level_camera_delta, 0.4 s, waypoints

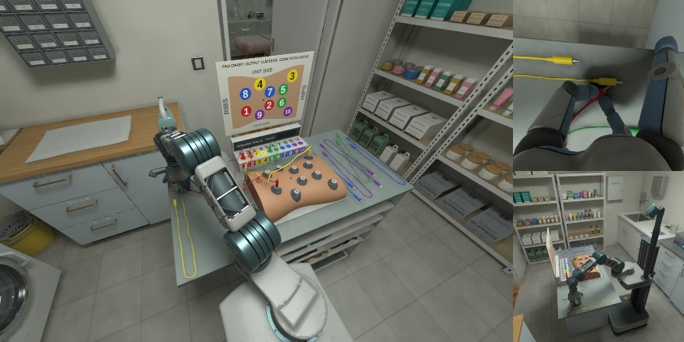R -330 673 556, 0 100 0, 31 0 95, 7, tips 0 -12 157, 115 0 146, 0 13 157, -114 0 146. Base. Camera 1570, 0 71 70, 100 0 0

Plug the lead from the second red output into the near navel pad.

R500489496500499500493t500502499i498500501m500497499r502500502 B500500500
